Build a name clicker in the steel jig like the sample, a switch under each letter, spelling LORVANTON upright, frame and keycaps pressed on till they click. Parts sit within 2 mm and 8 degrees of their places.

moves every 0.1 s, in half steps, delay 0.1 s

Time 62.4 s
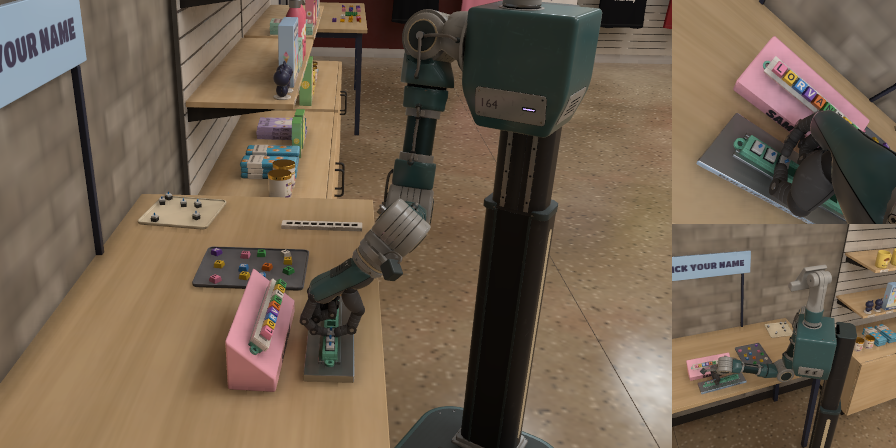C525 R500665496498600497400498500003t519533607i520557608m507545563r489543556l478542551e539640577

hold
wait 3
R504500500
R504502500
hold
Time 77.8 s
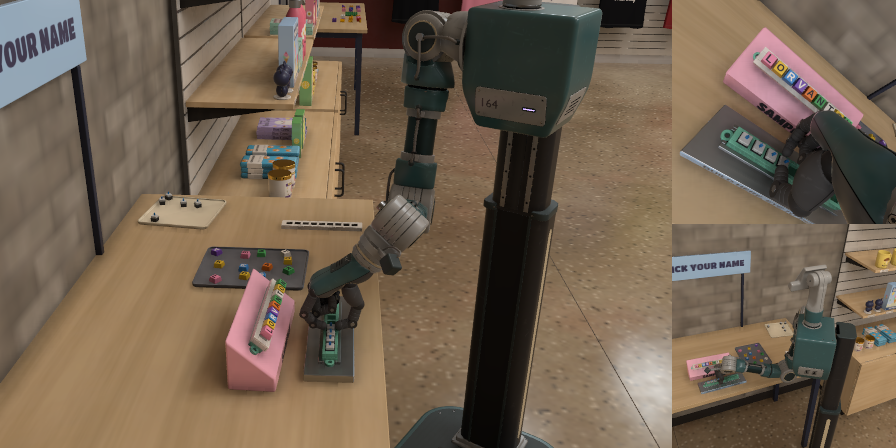C525 R500665501498600496400498500006t518531607i518560608m507545563r490542556l478542551e540642582

Rt500499500m500500506r500499504l501498505
Rm500500506r500498507l500499503
Rt500501500m499500505r500500504l501498503
Rm499499505r500501503l501498503
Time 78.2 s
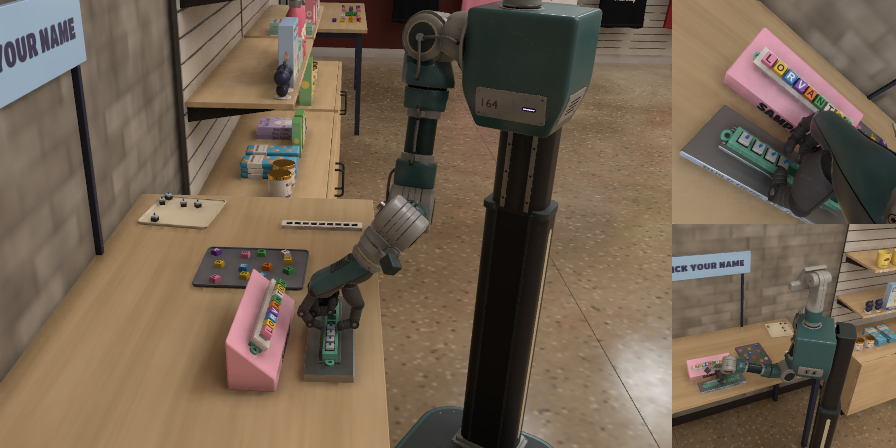C525 R500665501498600496400498500011t518529607i517565608m507545569r490541561l478540555e540642582

Rr500500502l501499503
R504498500r500499503
R504496500
R502478500l500501501
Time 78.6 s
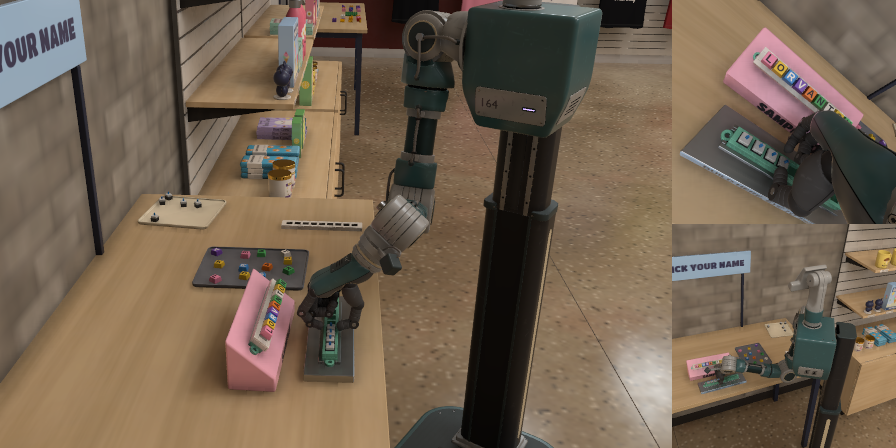C525 R500665501498600496400498500010t518529607i517565608m506543574r490541565l479539558e540642582

R502450500
R498434508l500500501
R491434526500504500500e480496495
R473444555500508500500
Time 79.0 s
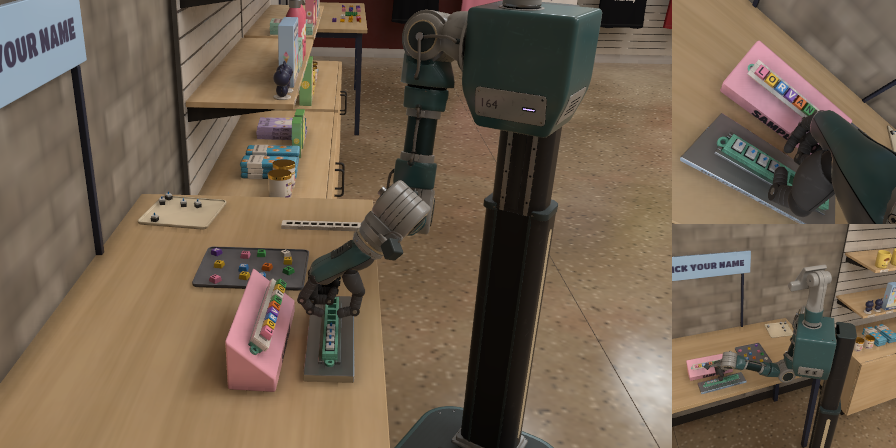C525 R500657501498600496400498500010t518529607i517565608m506543574r490540566l479539559e539641579

R456454586500510500500
R443468605502512500500
R436478613502514500500
R432488613502516500500
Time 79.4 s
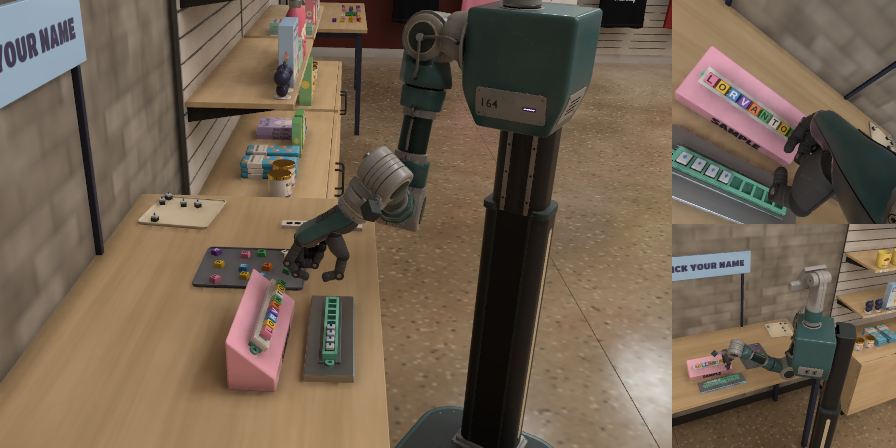C525 R492648516497600496400498507010t518529607i517565608m506543574r490540566l479539560e535642587

R430494611502516498500e474500575
R429496609502514498500
R427498609502514500500
R425502608502516500500
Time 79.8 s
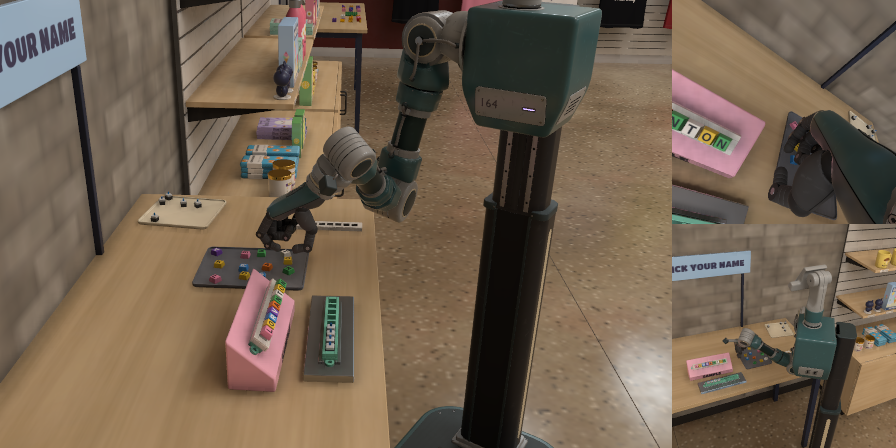C525 R477646538498600497401499517010t518529607i517565608m506543574r490540566l479539560e530642601

R423504606502516500500
R421504604502514500500e485486561
R419506604500514502500e483484559
R419508604500516500500e483484553
